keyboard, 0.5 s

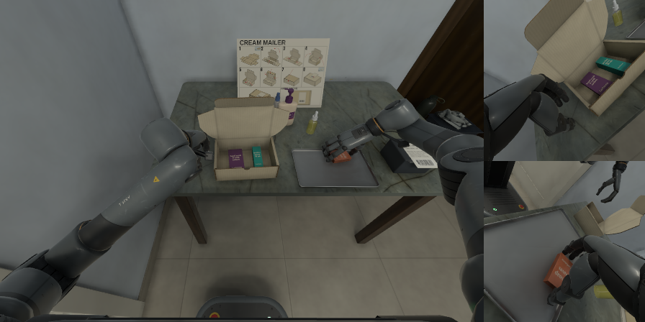R 379 560 503, -4 98 21, -98 0 -21, 86, tips 17 -4 124, 28 98 125, 6 98 125, -17 98 121. L -128 463 402, -1 100 6, -15 6 -99, 35, tips 17 -21 123, 26 -72 124, 6 -73 125, -15 -73 121. Base. Head 0 50. Camera 1332, 0 77 64, 100 0 0

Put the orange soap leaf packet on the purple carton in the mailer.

R> a1 f1 x17 thumb 0 10 0 index -1 -10 0 middle 0 -10 0 ring 1 -9 0 L> x1
